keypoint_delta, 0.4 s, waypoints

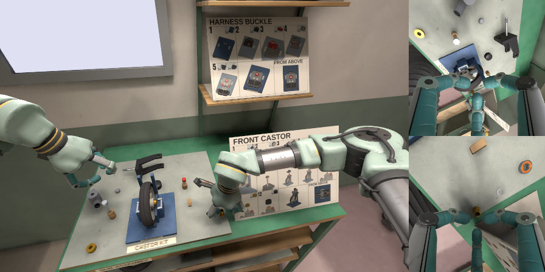R 62 552 330, -3 99 14, 75 -7 65, 26, tips 0 -21 132, 18 10 133, -18 11 133. L -286 385 338, 30 92 26, -38 -14 91, 26, tips 0 21 132, 18 -10 132, -18 -10 132. Base. Camera 614, 0 60 80, 100 0 0

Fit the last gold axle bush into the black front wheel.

R500534505498500494505500500i500500500m500500500 L500500500499499504502501496t500500500i500500500m499500500 B500500500
